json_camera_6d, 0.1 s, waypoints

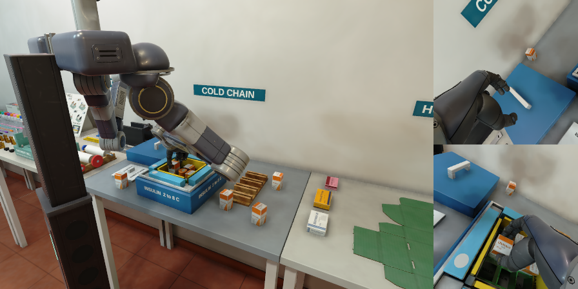R -186 83 1101, -19 86 47, 50 -33 80, 33, tips 15 23 124, 24 71 125, 6 71 125, -10 43 56, -22 42 51. L -346 -143 1299, 1 93 36, -74 25 -63, 48, tips 15 -15 124, 23 -78 125, 6 -78 125, -10 -40 66, -21 -39 60. Base. Camera 589, 0 -93 -36
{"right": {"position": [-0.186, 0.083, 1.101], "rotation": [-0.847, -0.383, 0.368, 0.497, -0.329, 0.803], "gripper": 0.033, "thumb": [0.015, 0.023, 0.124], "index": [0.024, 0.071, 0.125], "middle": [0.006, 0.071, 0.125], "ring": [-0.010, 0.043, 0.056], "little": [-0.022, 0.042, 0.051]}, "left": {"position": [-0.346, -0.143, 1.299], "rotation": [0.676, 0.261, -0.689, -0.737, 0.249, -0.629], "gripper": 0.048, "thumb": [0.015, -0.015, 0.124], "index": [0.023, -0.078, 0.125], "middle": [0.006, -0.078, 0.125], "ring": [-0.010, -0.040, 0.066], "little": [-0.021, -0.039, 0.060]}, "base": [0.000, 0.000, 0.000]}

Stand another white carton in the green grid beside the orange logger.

{"right": {"position": [-0.182, 0.098, 1.108], "rotation": [-0.843, -0.396, 0.364, 0.497, -0.316, 0.808], "gripper": 0.020, "thumb": [0.016, 0.034, 0.122], "index": [0.023, 0.067, 0.124], "middle": [0.006, 0.066, 0.124], "ring": [-0.010, 0.043, 0.056], "little": [-0.022, 0.042, 0.051]}, "left": {"position": [-0.345, -0.143, 1.299], "rotation": [0.678, 0.263, -0.686, -0.735, 0.250, -0.630], "gripper": 0.048, "thumb": [0.015, -0.014, 0.124], "index": [0.023, -0.079, 0.125], "middle": [0.007, -0.078, 0.125], "ring": [-0.010, -0.040, 0.067], "little": [-0.021, -0.039, 0.059]}, "base": [0.000, 0.000, 0.000]}
